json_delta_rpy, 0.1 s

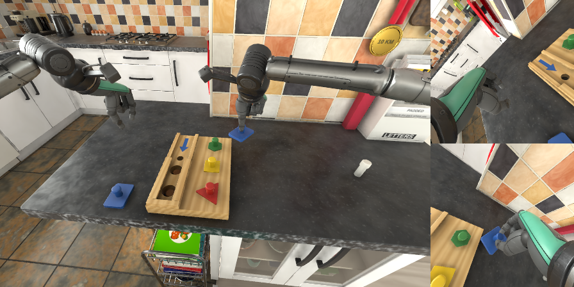R 587 -132 114, 0 0 -100, 95 -33 0, 7, tips 15 31 124, 15 62 125, 7 45 63, -10 43 56, -22 42 51. L 599 203 136, 1 1 -100, -94 34 -1, 17, tips 15 -24 124, 15 -69 125, 7 -43 74, -10 -41 66, -21 -39 59. Base. Camera 140 -8 415, 77 -7 -64, -9 -100 1

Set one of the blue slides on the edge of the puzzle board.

{"right": {"position": {"x": 10.9, "y": 17.9, "z": 2.5}, "rotation": {"roll": -0.1, "pitch": 0.2, "yaw": 3.9}, "grip": 0.00}}
